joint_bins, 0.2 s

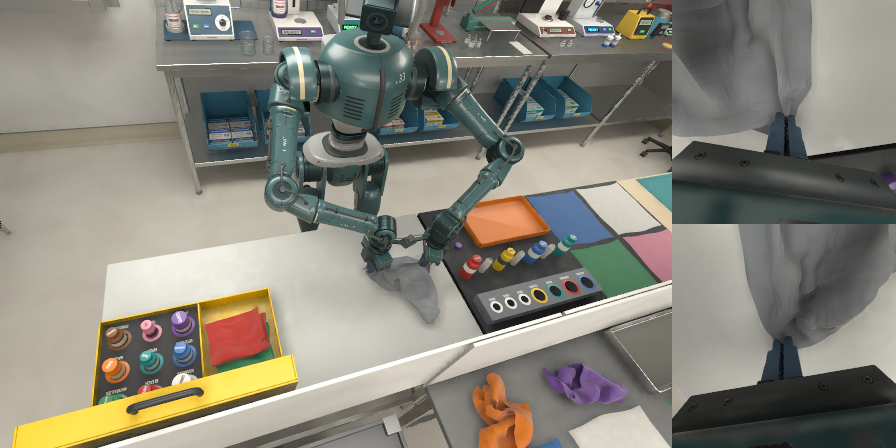R joints 58 17 -89 85 60 -79 -27, 424 -31 14, 0 0 -100, 99 11 0, 2. L joints 67 34 -99 91 70 -70 -51, 439 154 14, -1 1 -100, -92 39 1, 3. Torso joints 489. Base. Camera 931 -417 961, -57 27 -77, 27 95 13

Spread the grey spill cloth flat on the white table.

128 128 128 128 128 128 128 4 128 129 128 129 127 128 129 0 128 128 128 128
